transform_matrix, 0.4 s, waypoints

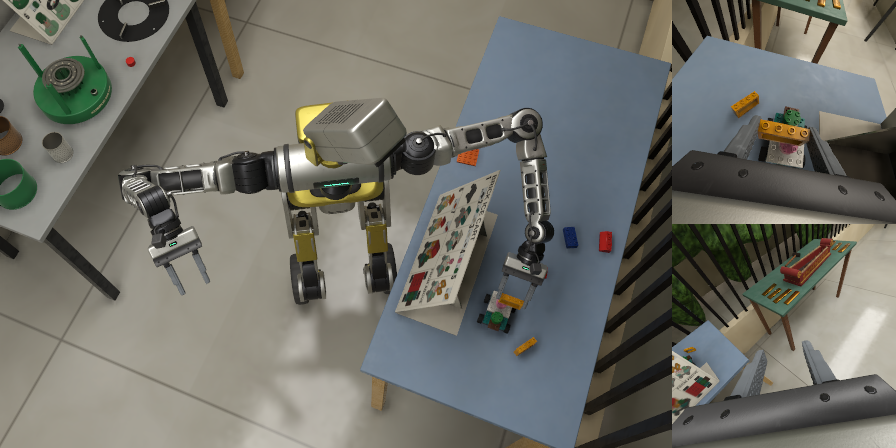R 374 -355 490, 77 28 -57, 34 -94 0, 50. L 392 451 127, 65 -37 -67, -49 -87 0, 63. Base. Camera 924 -24 1914, -42 1 -91, 11 99 -4
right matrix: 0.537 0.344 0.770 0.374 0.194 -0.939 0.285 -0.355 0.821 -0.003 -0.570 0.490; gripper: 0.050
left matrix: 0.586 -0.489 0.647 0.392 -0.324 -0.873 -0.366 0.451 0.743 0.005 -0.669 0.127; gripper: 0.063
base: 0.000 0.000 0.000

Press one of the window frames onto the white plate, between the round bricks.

right matrix: 0.537 0.344 0.770 0.374 0.194 -0.939 0.285 -0.355 0.821 -0.003 -0.571 0.490
left matrix: 0.584 -0.487 0.649 0.421 -0.326 -0.873 -0.363 0.462 0.744 0.000 -0.668 0.116; gripper: 0.053
